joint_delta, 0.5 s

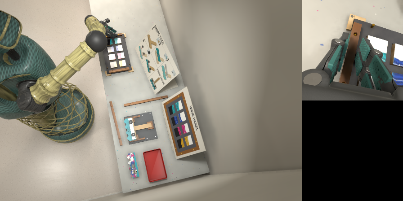R joints 120 -15 59 102 -105 -65 -56, 625 318 48, 62 -2 -78, -2 -100 0, 23. Torso joints 598. Base. Camera 552 -790 1601, 14 30 -94, 97 -24 7

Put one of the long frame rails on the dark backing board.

R522516517511523490489515 B500500500
